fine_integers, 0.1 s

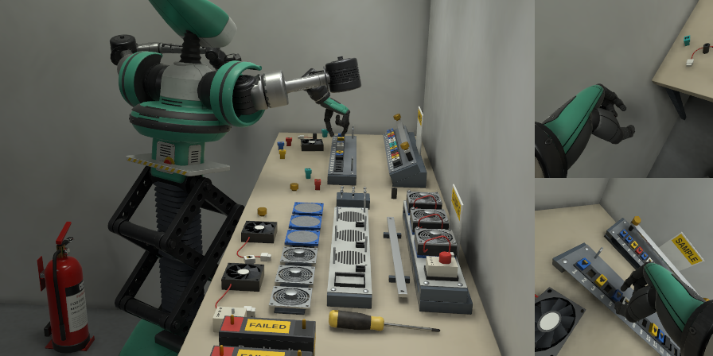R 512 -261 937, 0 -3 -100, 67 -75 2, 14, tips 14 26 123, 15 65 125, 7 45 63, -10 43 56, -22 41 51. L 489 188 1015, 1 0 -100, -100 0 -1, 20, tips 16 -23 125, 15 -71 126, 7 -43 74, -10 -40 66, -21 -39 60. Base. Camera -1436 -1449 1509, 75 58 -31, 61 -79 -1
51163,-26139,93711,29129,11122,-197,1373,1379,2624,12331,1523,6510,12501,672,4483,6306,-974,4260,5603,-2177,4134,5100,48946,18805,101457,-22193,22168,-134,1957,1552,-2259,12459,1484,-7133,12578,669,-4300,7389,-991,-3982,6600,-2115,-3876,6000,0,0,0

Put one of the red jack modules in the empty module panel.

50976,-24041,94073,27017,15534,-140,1989,1470,2251,12435,1522,7132,12590,672,4483,6806,-974,4060,6203,-2177,3934,5600,49070,18788,101363,-22187,22155,-109,1947,1534,-2229,12451,1467,-7165,12575,665,-4311,7410,-996,-3982,6585,-2087,-3868,6008,10,-10,0
